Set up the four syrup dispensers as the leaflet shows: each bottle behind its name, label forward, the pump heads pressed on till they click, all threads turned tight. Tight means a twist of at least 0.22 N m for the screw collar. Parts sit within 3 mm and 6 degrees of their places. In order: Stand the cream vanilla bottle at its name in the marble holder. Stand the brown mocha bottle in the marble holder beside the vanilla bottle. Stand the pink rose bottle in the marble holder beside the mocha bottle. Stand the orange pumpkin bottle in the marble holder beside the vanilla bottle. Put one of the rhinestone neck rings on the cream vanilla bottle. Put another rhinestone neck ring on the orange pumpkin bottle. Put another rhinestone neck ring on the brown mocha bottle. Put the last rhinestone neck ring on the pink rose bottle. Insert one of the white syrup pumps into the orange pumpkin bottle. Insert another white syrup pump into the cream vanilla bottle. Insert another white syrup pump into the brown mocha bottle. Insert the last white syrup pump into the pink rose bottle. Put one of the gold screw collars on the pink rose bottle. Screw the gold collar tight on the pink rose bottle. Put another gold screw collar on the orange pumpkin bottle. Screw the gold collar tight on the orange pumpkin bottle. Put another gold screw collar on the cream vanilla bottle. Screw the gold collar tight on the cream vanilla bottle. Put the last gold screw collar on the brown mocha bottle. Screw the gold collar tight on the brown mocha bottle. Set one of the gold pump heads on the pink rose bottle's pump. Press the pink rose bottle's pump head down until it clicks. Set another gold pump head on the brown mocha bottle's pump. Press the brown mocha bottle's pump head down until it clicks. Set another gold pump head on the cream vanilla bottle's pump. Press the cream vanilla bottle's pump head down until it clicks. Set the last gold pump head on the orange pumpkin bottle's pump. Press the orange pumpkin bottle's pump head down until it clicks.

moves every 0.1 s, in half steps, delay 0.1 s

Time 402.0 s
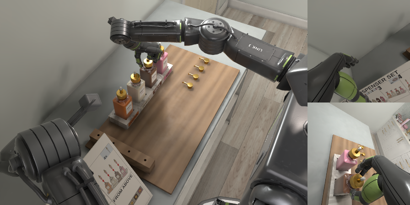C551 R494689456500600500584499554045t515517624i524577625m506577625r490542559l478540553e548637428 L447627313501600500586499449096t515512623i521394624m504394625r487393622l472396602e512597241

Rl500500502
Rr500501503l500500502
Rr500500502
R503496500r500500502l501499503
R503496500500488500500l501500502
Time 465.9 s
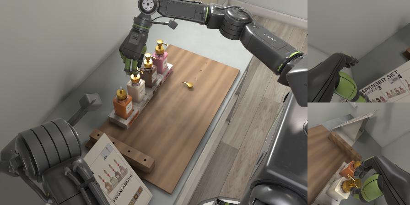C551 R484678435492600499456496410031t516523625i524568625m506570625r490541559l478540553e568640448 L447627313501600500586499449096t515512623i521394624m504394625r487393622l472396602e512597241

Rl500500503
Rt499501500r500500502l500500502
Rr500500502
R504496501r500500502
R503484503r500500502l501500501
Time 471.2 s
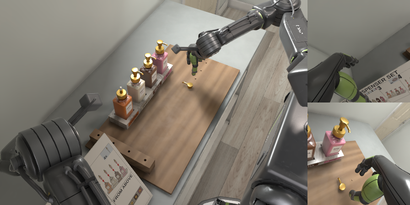C551 R538698455500600500500500600045t515516625i524577625m506577625r490540566l479539560e610636461 L447627313501600500586499449096t515512623i521394624m504394625r487393622l472396602e512597241

R503576497501570499500e425530489
R501548499501546499500
R503526500500526500500
hold
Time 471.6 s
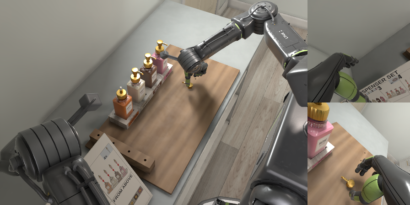C551 R538712454500600500544500590045t515516625i524577625m506577625r490540566l479539560e594643460 L447627313501600500586499449096t515512623i521394624m504394625r487393622l472396602e512597241

R503500500
R501498499500500500500
hold
R501504501t500502500i499499500m500499500
R503518503t500507499i499497500m500497499r500500499l500501499
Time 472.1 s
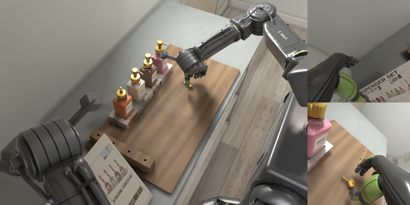C551 R538713454500600500546500589045t515516625i524577625m506577625r490540566l479539560e593644459 L447627313501600500586499449096t515512623i521394624m504394625r487393622l472396602e512597241

R502526504t500502500i500499500m500499500r500499500l500501500
R502528504t500505500i500497500m500497500r500500499l500500499
R503522503i500495500m500496500r500500501l500500501
Rt500504500m500495500
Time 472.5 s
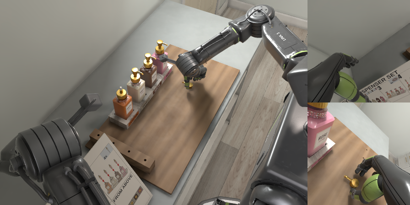C551 R538718455501600500546500589039t515521624i524575625m506575625r490540566l479539559e593646459 L447627313501600500586499449096t515512623i521394624m504394625r487393622l472396602e512597241

Rt500504500i500495500m500496500
Rt500504500i500495500m500496500
Rt500504500i500495500m500495500r500500499
Rt500504500i500495500
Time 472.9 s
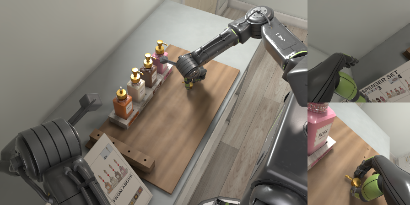C551 R538720455500600500546500589028t515526625i523568625m506569625r490540567l479539560e593647459 L447627313501600500586499449096t515512623i521394624m504394625r487393622l472396602e512597241

Rt500505500i500495500m500496500
Rt500499500i500495500m500495500
Rt500499500i500495500
Rt500503499i500499500m501500500
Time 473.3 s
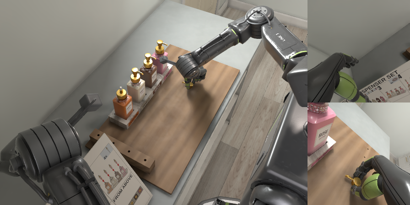C551 R538720455500600500546500589020t515528625i524562626m506564625r490540566l479539560e593647459 L447627313501600500586499449096t515512623i521394624m504394625r487393622l472396602e512597241

Rt500510498i500499499m500500499l500500499
Rt501514497i499498499m500498499r500500497l500500497
R501492499i499495498m499496498l501500497
R503480500r500500497
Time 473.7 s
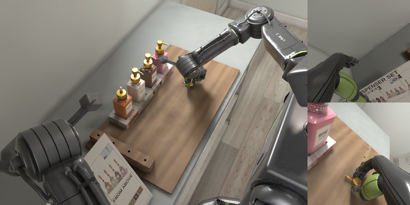C551 R538720455500600500546500589019t515529624i524562625m506564625r490540565l478539559e593647459 L447627313501600500586499449096t515512623i521394624m504394625r487393622l472396602e512597241

R503470500m500495498r500500497l501501498
R501468501l501500498
R501474501r500500497l500500498
Rr500500497l500500498
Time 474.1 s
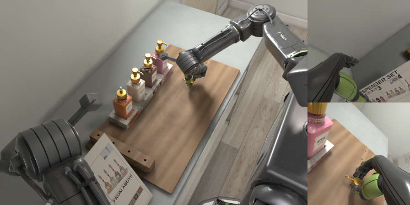C551 R538714456500600500546500589018t515530625i524562625m506563625r490540561l479540556e594645460 L447627313501600500586499449096t515512623i521394624m504394625r487393622l472396602e512597241

hold
Rr500501498l500501498
hold
R498490496500492500500
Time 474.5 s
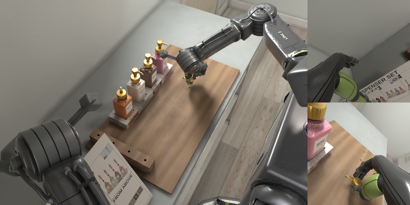C551 R538713456500600500546500589018t515530625i524562625m506563625r490540558l479541553e594644460 L447627313501600500586499449096t515512623i521394624m504394625r487393622l472396602e512597241

R491476489500474500500r499501498l500501498
R478464477499454501500e501474499
R459458459499434501500
R446454446500422500500r500502499
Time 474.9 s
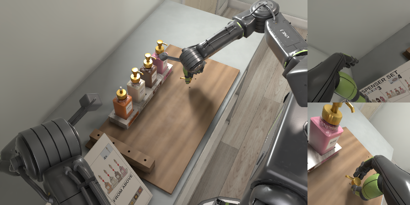C551 R534708452500600500522500598018t515530625i524562625m506563625r490541556l478542551e595641460 L447627313501600500586499449096t515512623i521394624m504394625r487393622l472396602e512598241

R442452445501418501500
R443454446499416501500e500472497
R443454446499416501500e504468498
R443452446499416501500
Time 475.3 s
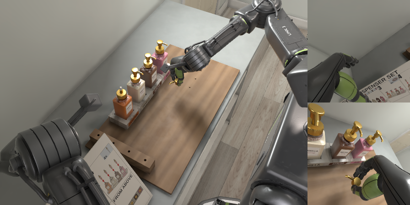C551 R521698440501600500460500592018t515530625i524562625m506563625r490543555l478542551e594635459 L447627313501600500586499449096t515512623i521394624m504394625r487393622l472396602e512597241

R442454445499418501500
R442452445499418501500
R442452445499416501500
R442452445497416503500e483486492
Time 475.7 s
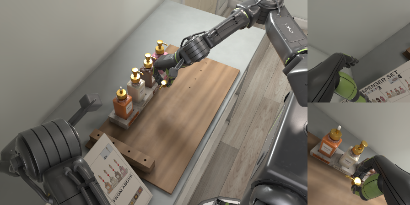C551 R508688427501600501413501550018t515530625i524562625m506563625r490543555l478542551e593631458 L447627313501600500586499449096t515512623i521394624m504394625r487393622l472396602e512597241

R443452446497418503500e474484489
R443452446499416501500e461490485
R442452448499416501500
R441456455496418502500
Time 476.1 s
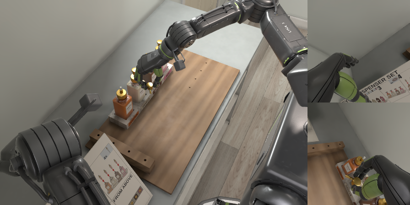C551 R495678416501600501401501488018t515530625i524562625m506563625r490543555l478542551e587628456 L447627313501600500586499449096t515512623i521394624m504394625r487393622l472396602e512597241

R438464472496422502500t502511497e424538472
R440476493499426501500e418544464
R448488511499434501500
R451494523500442503500
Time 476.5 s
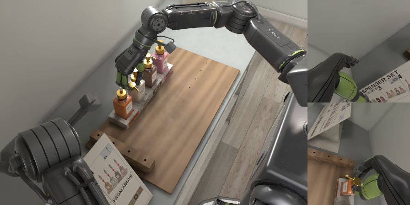C551 R481671411501600500424501435018t516530624i524562625m506563625r490543555l478542551e571634449 L447627313501600500586499449096t515512623i521394624m504394625r487393622l472396602e512597241

R457496525500450503500
R465496522501460501500
R476496516501470501500
R489498509
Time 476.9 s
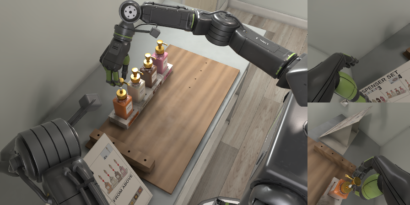C551 R472671415501600500448500415018t516530624i524562625m506563625r490543555l478542551e555636437 L447627313501600500586499449096t515512623i521394624m504394625r487393622l472396602e512597241

hold
hold
hold
R504498501
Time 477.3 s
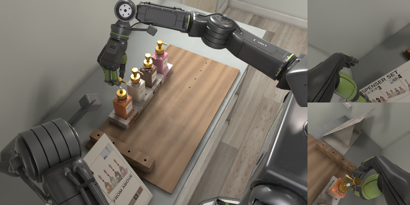C551 R471671416500600500454500411018t516530624i524562625m506563625r490543555l478542551e552636433 L447627313501600500586499449096t515512623i521394624m504394625r487393622l472396602e512597241

Rt502514496i499492498m499494498
R506504500497504503500t502517495i499491497m499492497
R507508501496506504500
R507508504496506502500t502517495i498491497
